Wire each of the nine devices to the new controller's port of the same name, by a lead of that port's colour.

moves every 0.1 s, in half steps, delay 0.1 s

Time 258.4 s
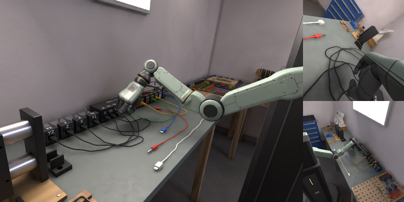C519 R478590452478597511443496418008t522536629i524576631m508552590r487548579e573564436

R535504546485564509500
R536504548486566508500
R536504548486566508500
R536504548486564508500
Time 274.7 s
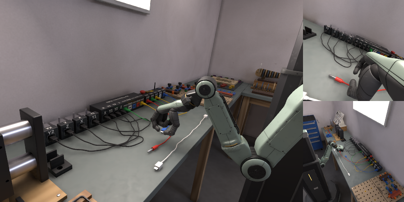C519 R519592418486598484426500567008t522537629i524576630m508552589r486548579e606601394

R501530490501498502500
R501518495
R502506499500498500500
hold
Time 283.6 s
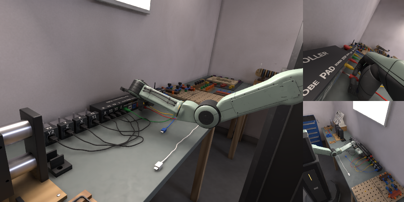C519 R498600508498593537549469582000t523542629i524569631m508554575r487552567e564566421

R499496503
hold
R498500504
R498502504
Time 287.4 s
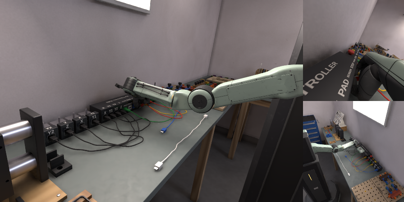C519 R490598513496592539553469579003t522540629i524572630m508553587r487549576e556552426

R510498494499500498500t500498500i499506501m500500502r500499506
R522496486498500497500
R531494481498502497500i500499500
R534488479498502497500i500497500r500500498
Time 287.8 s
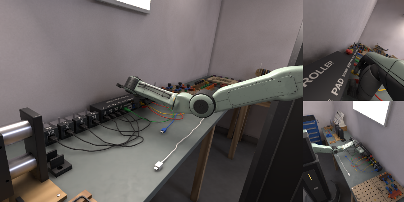C519 R493597511498593538552469579010t522537629i523579631m508553589r487548583e558556424

R530488480r500500497
R525490483498500497500
R515496491
R505500497
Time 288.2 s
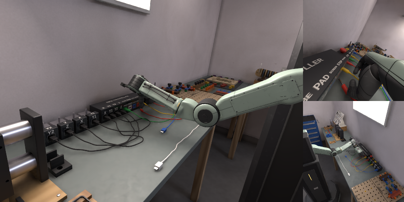C519 R499594507499593537552469580009t522537629i523577631m508553589r487548580e563564422

R502500499500502500500
hold
hold
R499498498498502504500
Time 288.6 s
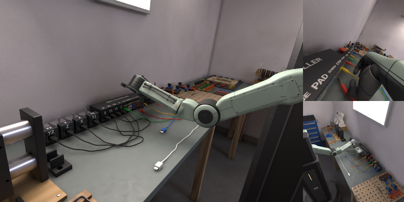C519 R500594507500593536553469579009t522537629i523577631m508553589r487548580e563565421

R497498495494508509500
R498500492490514515500
R495500489488518519500
R494500487487518522500
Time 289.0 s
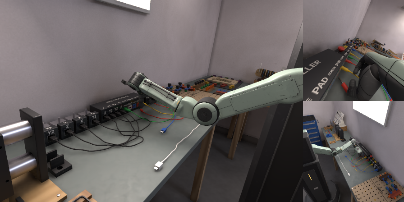C519 R499595505494595532561478576009t522537629i523577631m508553589r487548580e562563422

R495500489486520523500
R498502489486520523500
R498504492486520523500
R495512496486514511500
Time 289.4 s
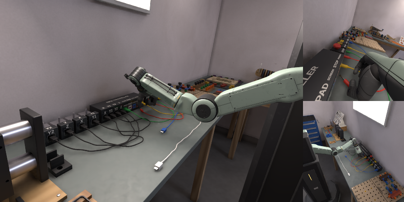C519 R497595502481595524574497567009t522537629i523577631m508553589r487548580e562561425

R491520501487506494500
R490528503488502484500
R493528504489500486500
R496526505491500489500
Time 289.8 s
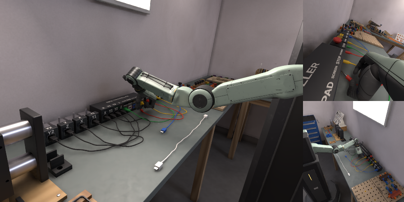C519 R496600502487598516578500563009t522537629i523577631m508553589r487548580e558552428

R499526503496500493500
R500526500
R500522500
R500510500t500499500
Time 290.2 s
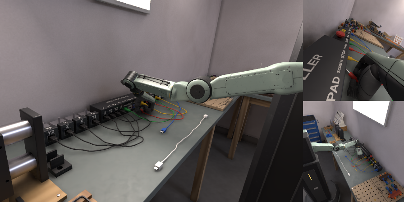C519 R495606502491599513578499563008t522537628i523577631m508553589r487548580e554543431

hold
R500510500499498498500
Rt501499501i500501500
Ri500500501
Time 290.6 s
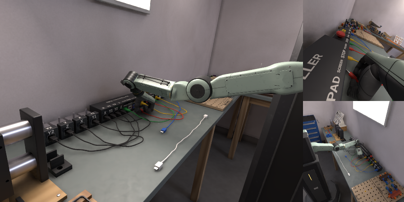C519 R495606503491599513577499563009t522537628i523576630m508553589r487548580e554543431

Rt500502501i500496500
R500508500t500504501
Ri500495500
Ri500496501
Rt500497500i500500501
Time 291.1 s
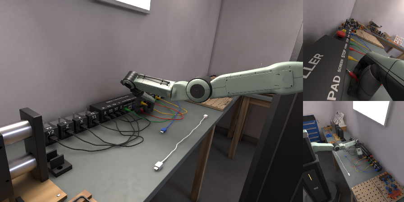C519 R495606502491599513577499564004t522539628i524573630m508553589r487548580e554543431

Rt501501499i501497498m500500499r500501498
Rt501505498i501494497m500500496r500500496
Rt501508497i501493496
Ri501494497m500500496r500500496
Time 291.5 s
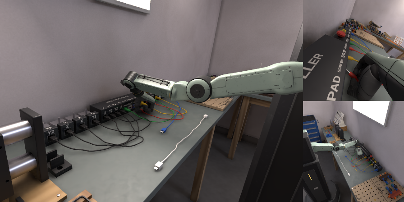C519 R495606502491599513577499564003t522539627i525570629m508553588r487549578e554543431

Rt501509498i501493498m500500496r500500496
Rm500500496
Rm500500496r500501497
Rt501509497i501492497m500500496r500501497
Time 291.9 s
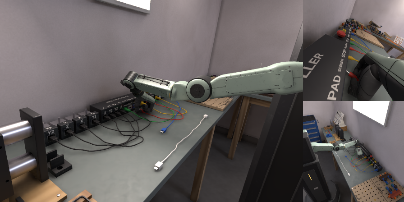C519 R495606502491599513577499564001t522541627i525569629m508553582r487548573e554543431

R503502501501500502500t501510497m500500496r500501497
R506492499504500507500m500500497r500501497
R511484495505500509500
R511478495505500509500t503509496m500501498r500501498
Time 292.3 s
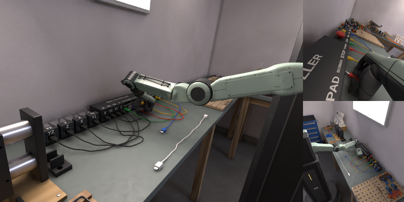C519 R496605502489598514577500563000t521542628i524569630m508553577r487550569e556548430

R511474495509500511500
R515468493510500513500
R514470492508500514500
R507482496
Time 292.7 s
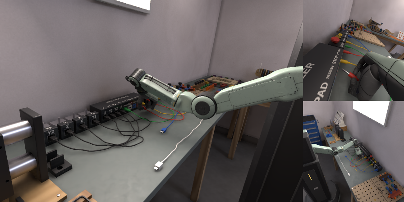C519 R498599502480596520577503564001t522542628i524569630m508554575r487551568e562560426

hold
Rt501506498i501494497r499501500
Rt501503499i501497498
hold
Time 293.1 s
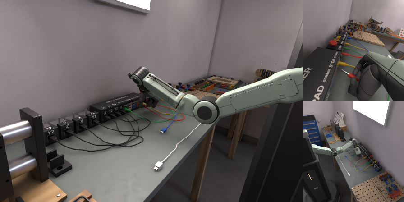C519 R499597501477595521577504564000t522542628i524568630m508554575r486551568e564563425

R502498499502500499500
R503500501504494491500
R504504502507486481500
R506504506512480474500
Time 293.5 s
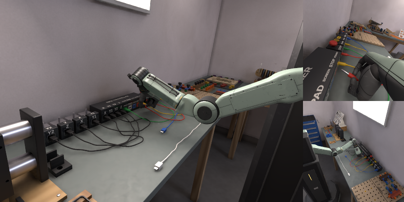C519 R499597501480595522576501565000t523542628i525569630m508554575r486552568e563563425

R509504506515476467500
R506506506514474466500t501504498i501495498
R503508505514476468500t501506497i501494497
R496512512511484479500t501507497i501493497
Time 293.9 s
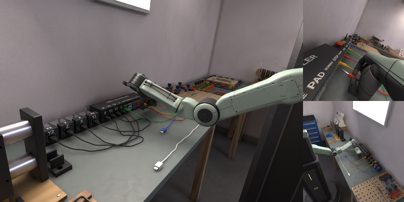C519 R501598503498596529561478576000t523542628i525569630m508554575r486552568e563564422

R490516518t501506497i501494497
R490510515t501503499i500497499
R496504505
hold
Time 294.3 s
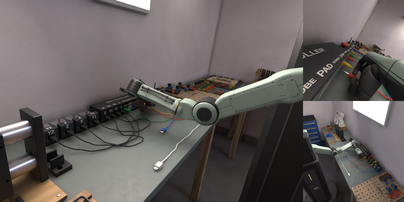C519 R500601506504594534553469579000t523542628i525568630m508554575r486552568e562563422

hold
R500496500500498500500
R499494503500496500500
R499494503500496500500
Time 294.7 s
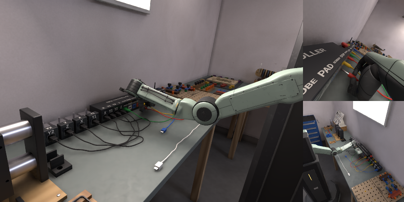C519 R500600506504594534552469579000t523542628i524569631m508554575r486552568e562563422

R499496503500496500500
hold
R500498500
hold
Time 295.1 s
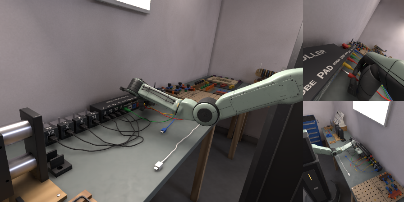C519 R500599507503594534550469581000t523542628i524569631m508554575r486552568e563564422

hold
R498502501
R497502502
R495500503
R493498504
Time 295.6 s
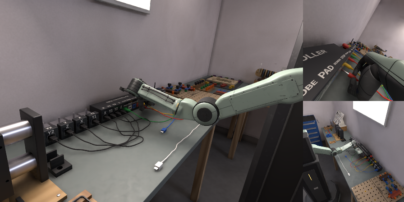C519 R499600507503594534550469581000t523542628i524569631m508554575r486552568e562563422

R491498505t500505498i501495497
R491500505t500506498i501494497
Rt500505498i501495498
R498500501t501506498i501494498
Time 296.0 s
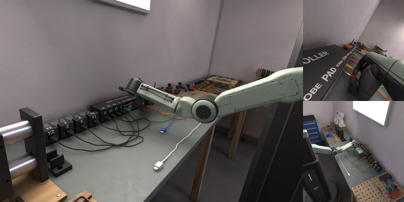C519 R498600508503594534550469581001t522542628i524569630m508554575r486552568e561561423

Ri501495498
Ri501494497
Rt501508496i501492496
R502500499t502509495i502491495
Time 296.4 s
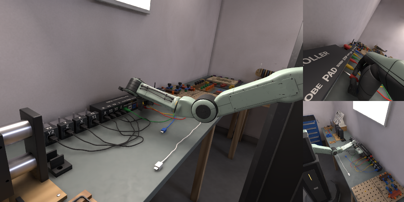C519 R498600508503594534550469581000t522542629i524568631m508554575r486552568e561561423

R502500496t502510495
R502498496t501509496
R501496495t501506498i501494497
Rt500505498i500495497
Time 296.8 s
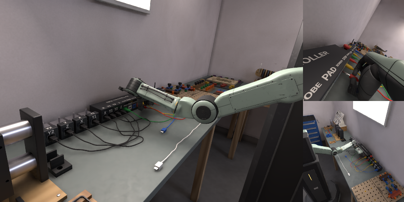C519 R498599507503594534550469581000t523542629i525568631m508554575r486552568e561561423

R499500498
R497500502
R495498503
R495500503
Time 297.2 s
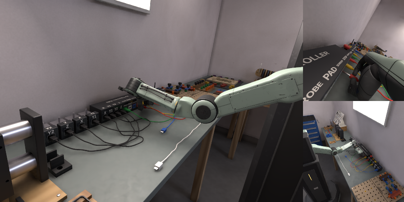C519 R497599507503594534550469581000t522542629i524568631m508554575r486552568e561561422

R495500503
Ri501495497
Rt502506497i501494497
Rt502505498i501495498
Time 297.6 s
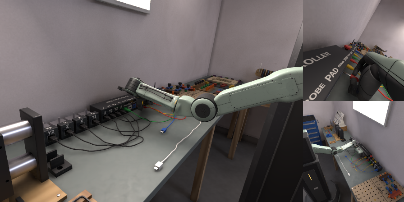C519 R497599508503594534550469581000t522542629i524569631m508554575r486552568e560560423

hold
Rt501505498i501495497
hold
hold
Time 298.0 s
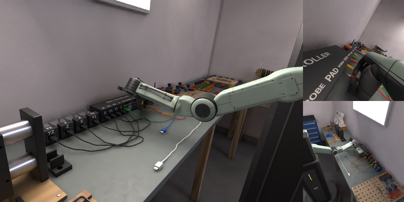C519 R497599508503594534550469581000t523542629i524568631m508554575r486552568e560560423

R502500499
R506500499498500501500
R506498499491502505500t500505498
R505498501483504510500
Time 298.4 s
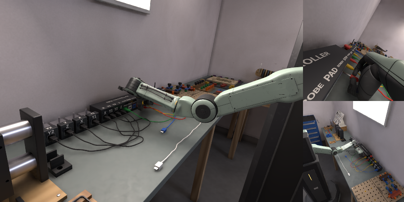C519 R497599507502595532551471581000t523542629i524568631m508554575r486552568e561560423

R505498504478504514500
R504498507476506515500
R503498505477506512500t500506497i501494497
R503498505480504510500i501495497
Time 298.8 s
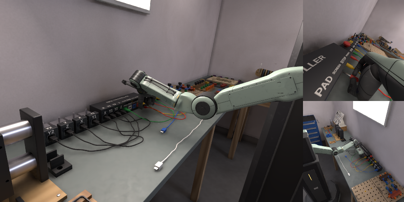C519 R498599508493598517556490582000t523542629i524568631m508554575r486552568e562559427

R502500503488502507500t500505498
R501498502i501495498
hold
hold
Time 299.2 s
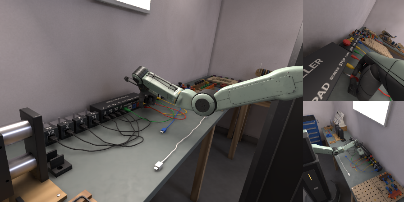C519 R498599508489599510557498582000t523542629i524568631m508554575r486552568e562557430

hold
hold
hold
R513498490
R524498478
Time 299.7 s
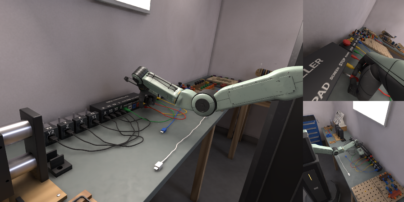C519 R498599508489599510557498582000t523542629i524568631m508554575r486552568e562557430

R527500472500498500500t500506498i501494497
R525500471500494500500t500507497i501493496
R521506461500486504500t501508497i502492496
R519512454500480507500t501509496i502491495
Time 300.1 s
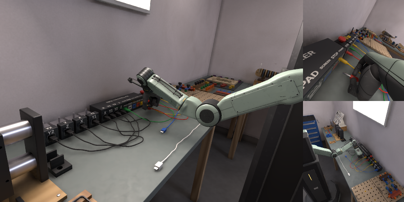C519 R504599500487599510553499585000t522542629i525568631m508554575r486552568e570570424

R514516458500482504500t501510495i502490494
R508520471499486503500t501511495i502489494
R502526485t501509496i502490495
R501526497500498500500t500506497i500493496
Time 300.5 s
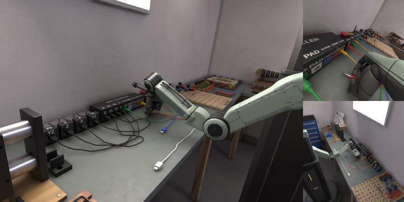C519 R506603493483598508544500590000t523542629i526568631m508554575r486552568e575578420

R500516500t500505498i500494497
Rt500505498
Rt501507498i501493497
Rt501508497i501492496
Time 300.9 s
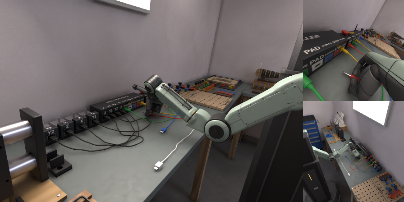C519 R506605493483598508543500590000t523542628i525568631m508554575r486552568e576579419

Rt501506498i501494497
Rt500502499i500498499
R502506499t500499500i501500500
Ri500501500
R502502499t500499500i500501500
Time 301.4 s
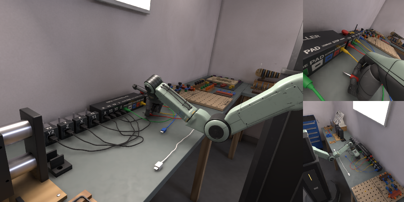C519 R506605493483598508543500590001t523541628i525568631m508554575r486552568e576579419

R505488497t500498500i500502500
R510474494500502500500t500496500i500503500
R519466489503506505500t500494500i499507500m500499504r500499503
R529470482506510510500t500496501m500499507r500499506
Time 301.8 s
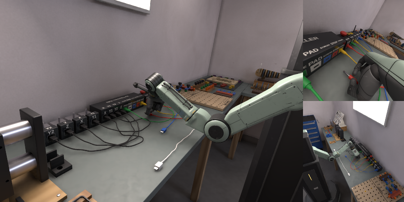C519 R507601492483598509544500590005t523538628i525572631m508554576r486552568e576579419

R529484482507514512500t500499501i499503500m500500507r501499506
R525498487506514510500m500500507r501499506
R515502493503508505500t500501500m500500507r500499505
Rr500498505
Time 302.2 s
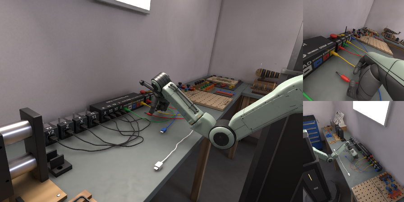C519 R513598489476596516552499585009t522536629i524576631m508553585r487550576e581584415

Rm500500503r500499503
hold
R497500499t500501500i500498500
R492504502497504495500t500504500i501495500
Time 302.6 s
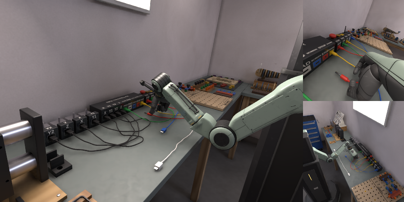C519 R513598489476596516553499585009t522536629i524576631m508553589r487549579e581584415

R485508507494508490500
R480512510491512485500t500503500i500497500
R476516510490516483500
R481518507492512486500t500502500
